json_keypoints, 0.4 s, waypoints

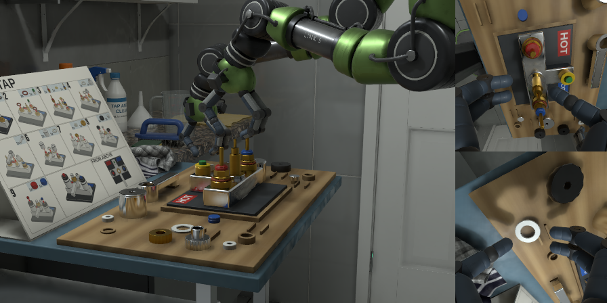R 638 -240 44, -18 12 -98, -92 32 21, 48, tips 0 -33 130, 12 32 130, -12 32 131. L 469 31 151, 0 0 -100, 97 -23 0, 47, tips 0 32 130, 12 -32 131, -12 -32 130. Base. Camera 52 1174 379, 34 -92 -21, -94 -35 0
{"right": {"points": [659.1, -253.8, 161.2, 669.1, -250.7, 36.9, 606.7, -229.1, 50.8], "thumb": [0.0, -32.9, 129.7], "index": [11.5, 31.7, 130.4], "middle": [-11.5, 31.8, 130.8]}, "left": {"points": [469.0, 31.0, 270.7, 501.4, 23.0, 150.7, 436.3, 38.4, 150.7], "thumb": [0.0, 32.2, 129.7], "index": [11.5, -31.6, 130.8], "middle": [-11.5, -32.2, 130.3]}, "base": [0.0, 0.0, 0.000]}

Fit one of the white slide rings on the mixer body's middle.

{"right": {"points": [659.5, -252.6, 160.7, 669.9, -249.3, 36.5, 607.4, -227.8, 50.2], "thumb": [0.0, -33.3, 130.1], "index": [11.5, 32.0, 130.6], "middle": [-11.5, 32.0, 131.1]}, "left": {"points": [454.2, 196.6, 218.4, 486.7, 202.7, 98.3, 420.5, 191.3, 98.6], "thumb": [0.0, 32.1, 129.8], "index": [11.5, -31.7, 130.7], "middle": [-11.5, -31.7, 130.4]}}
